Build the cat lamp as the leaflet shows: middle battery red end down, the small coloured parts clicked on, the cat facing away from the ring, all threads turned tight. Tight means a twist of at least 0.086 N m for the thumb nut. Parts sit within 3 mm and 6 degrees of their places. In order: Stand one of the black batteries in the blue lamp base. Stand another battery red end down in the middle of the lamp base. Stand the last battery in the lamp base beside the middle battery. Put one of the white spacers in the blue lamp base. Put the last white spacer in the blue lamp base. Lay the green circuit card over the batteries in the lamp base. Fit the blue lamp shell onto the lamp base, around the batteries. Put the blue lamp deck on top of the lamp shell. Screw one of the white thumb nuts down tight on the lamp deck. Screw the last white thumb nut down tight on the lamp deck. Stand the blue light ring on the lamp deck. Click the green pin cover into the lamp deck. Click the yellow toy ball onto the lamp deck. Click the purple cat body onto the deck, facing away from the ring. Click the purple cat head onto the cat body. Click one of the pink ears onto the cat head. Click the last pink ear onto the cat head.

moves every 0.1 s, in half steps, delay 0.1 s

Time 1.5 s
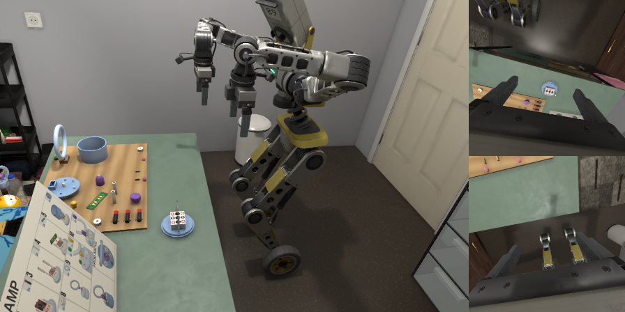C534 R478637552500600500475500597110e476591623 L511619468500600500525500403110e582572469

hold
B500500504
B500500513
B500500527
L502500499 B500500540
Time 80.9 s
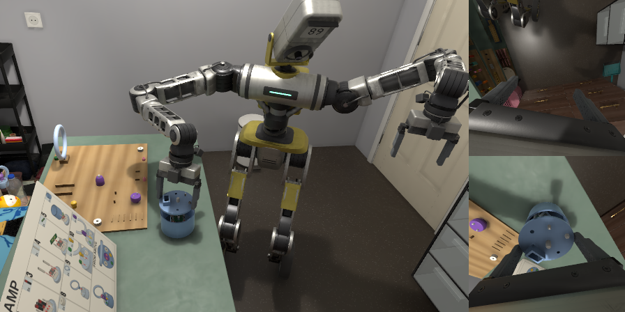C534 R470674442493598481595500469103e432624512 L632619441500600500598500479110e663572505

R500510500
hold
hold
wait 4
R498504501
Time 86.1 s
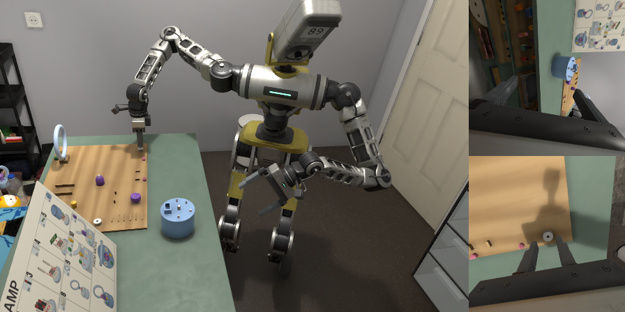C534 R418689542500600500476500597036e443598599 L521674449420557482440422518110e633665480

L380512477426540510500
L389506479429534508500
L431504485454520506500e450496485
L479504490484506501500e483502499
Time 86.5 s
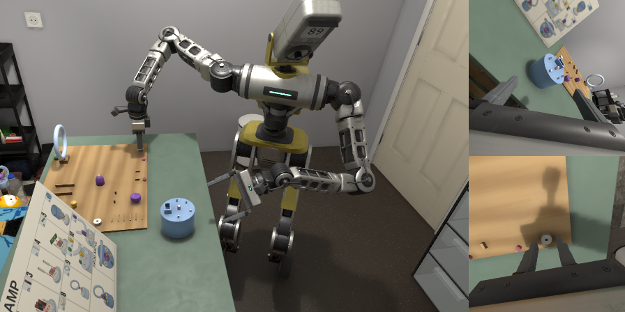C534 R418690542500600500475500597036e442598599 L496675445411541481458443571110e616665473

R502500499 L503506493e501502502
hold
hold
hold
hold
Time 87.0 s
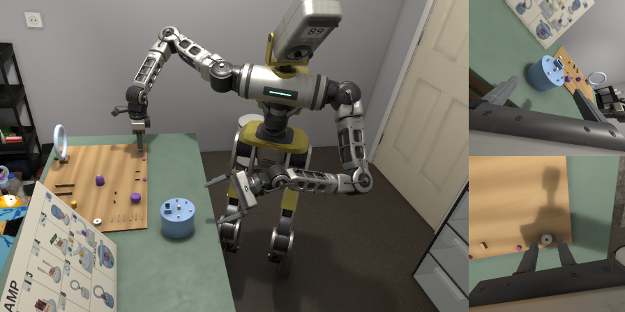C534 R418690542500600500475500597036e442598599 L495676445411541480459445573110e613665472

L501502497500500500500
L501502497
hold
hold
L450494492467512505500
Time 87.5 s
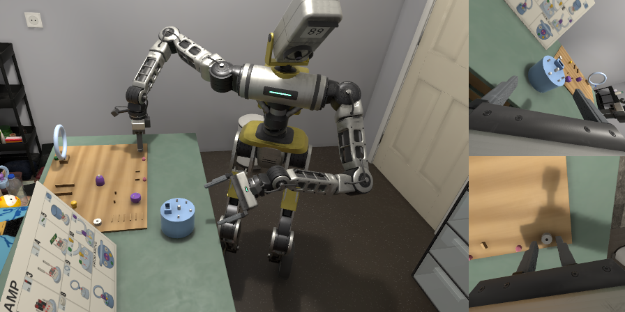C534 R418690542500600500475500597036e442598599 L495676444411541480459445573110e614665472

L399488487434524509500e427464461
L389482491429526508500e417444453
L407480493435520506500e423448466
L433490496451514505500e438468485
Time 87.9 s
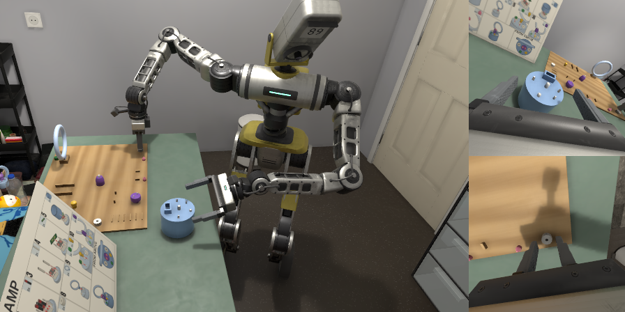C534 R418690542500600500475500597036e442598599 L476673442406527480474480594110e601658466

L454502499467510505500e457488499
L477508501482504502500e477500505
L493512500
hold
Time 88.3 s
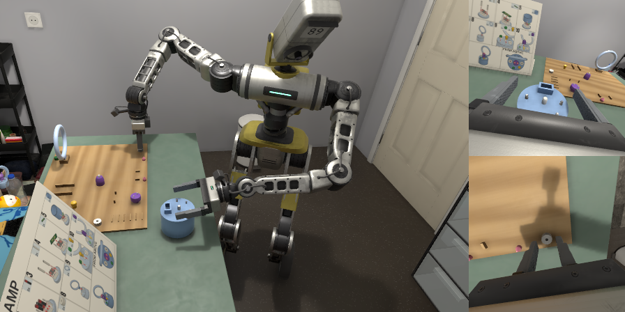C534 R418690542500600500475500597036e442598599 L468674441404521480480500598110e591654464

hold
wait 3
L499500503
L499498503
hold
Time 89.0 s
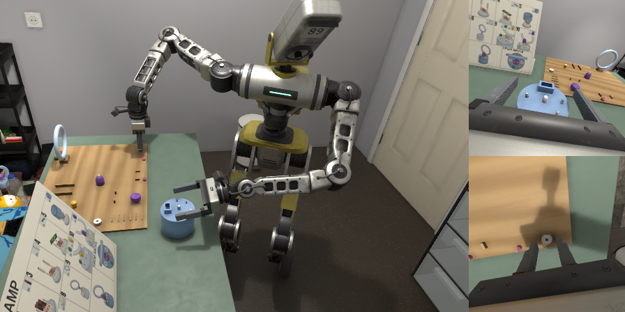C534 R418690542500600500475500597036e442598599 L468674441404521480480500598110e591654465

hold
hold
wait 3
R500508500 L500512500
R500516500 L500526500
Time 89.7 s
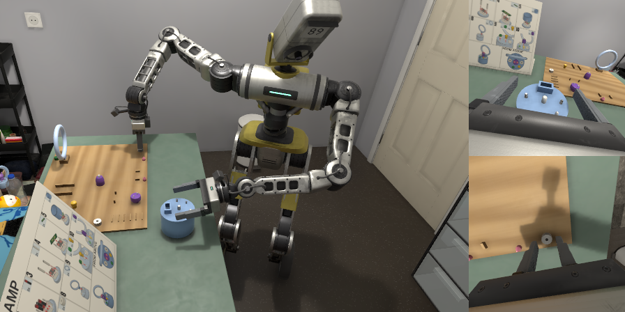C534 R418691542500600500475500597036e442598599 L468674442404521480480500598110e591654465

R500522500 L498536501
R498524501 L500538500
R500520500 L500540500
R500512500 L500538500
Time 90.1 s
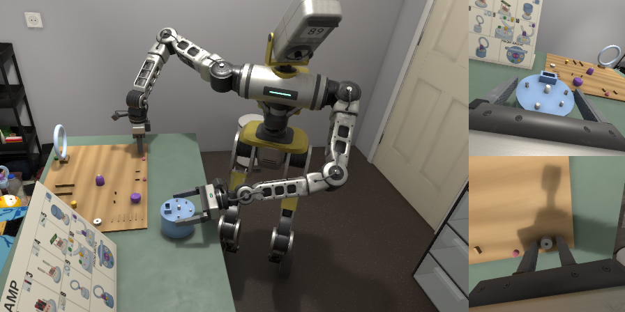C534 R418695542500600500475500597036e440599597 L468682442404521480480500598110e590657467

R500506500 L500530500
L500518500
hold
hold
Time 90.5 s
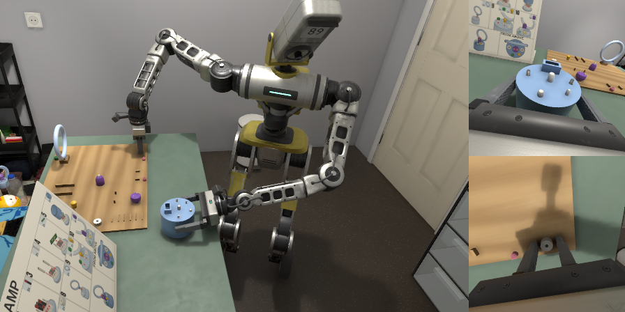C534 R418697542500600500475500597036e440599596 L467688442404521480480500598110e588660469

R500500500500500500492 L502500499500500500492
hold
R500500500500500500492 L500500500500500500492
hold
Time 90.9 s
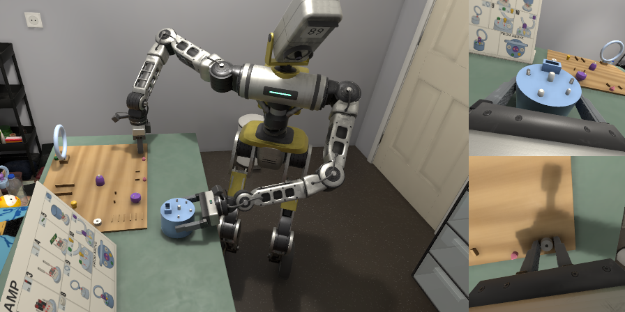C534 R418697542500600500475500597021e440599596 L468688442404521480480500598103e588660469

R499498498500500500492
hold
R500500500500500500492
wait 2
R500492500
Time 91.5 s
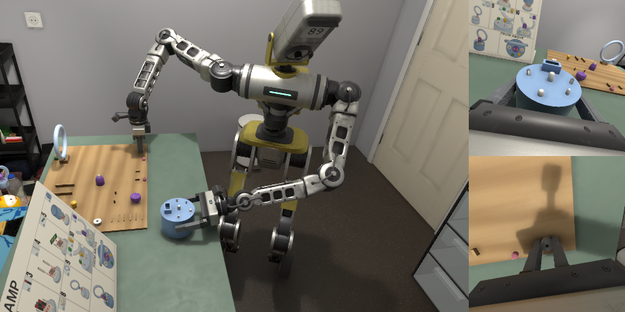C534 R418696542500600500475500597021e440599596 L468688442404521480480500598103e588660469

R501480497
R509466480500498500500e505500508
R518456458500494500500
R531456427500492500500
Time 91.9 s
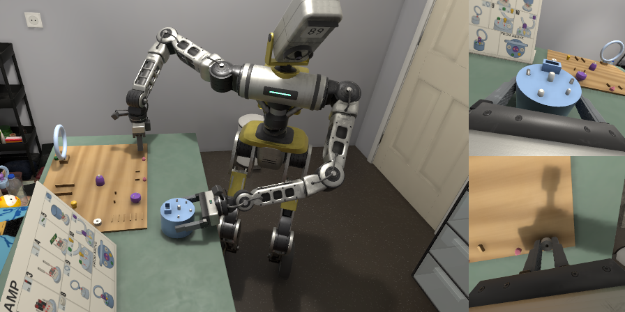C534 R419692540500600500474500597021e440599597 L468688442404521480480500598103e588660469

R548462405502490499500
R557470394502490499500
R561474392499492498500
R562476390499492498500
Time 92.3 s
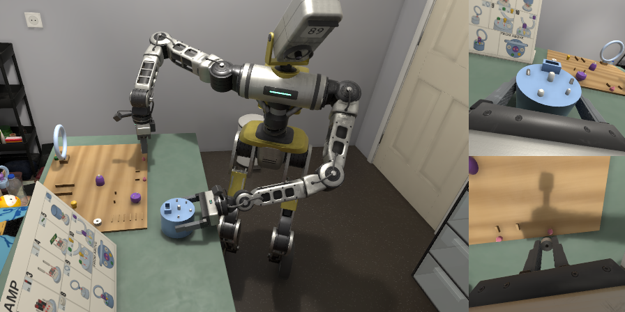C534 R428684521500600501468499595021e433603587 L467688442404521480480500598103e588660470

R564478392500492500500
R564482392500494500500
R564482392499494498500
R564482392498494501500
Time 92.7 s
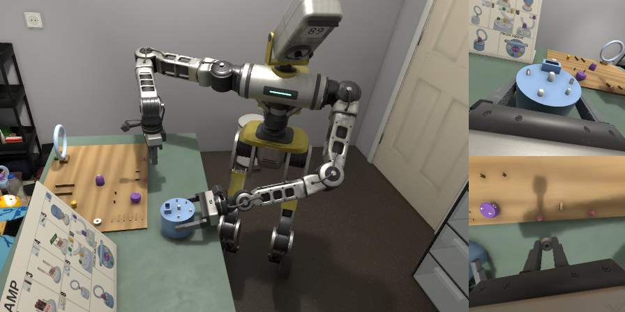C534 R442679497500600501463499593021e423612565 L467688442404521480480500598103e588660470

R564482392498494501500
R564482392500494500500e511524374
R564484392499494498500
R556488399498494501500
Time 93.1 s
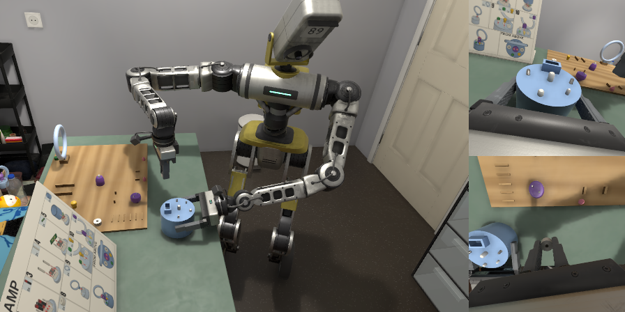C534 R456675473500600501458499591021e423620536 L467688442404521480480500598103e588660469

R548494412498496501500
R533504433
R521512455497498499500
R509514477
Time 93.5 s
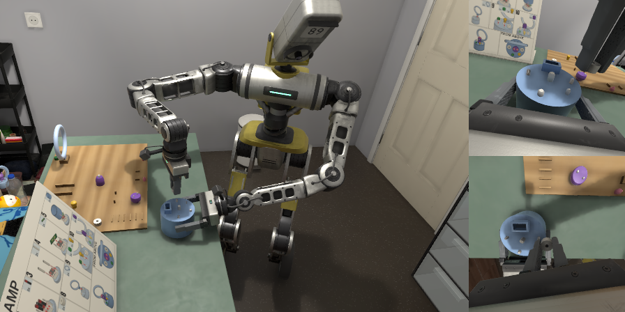C534 R467673454500600501456499590021e431623515 L468688442404521480480500598103e588660469

R501514494
R498510501
hold
hold
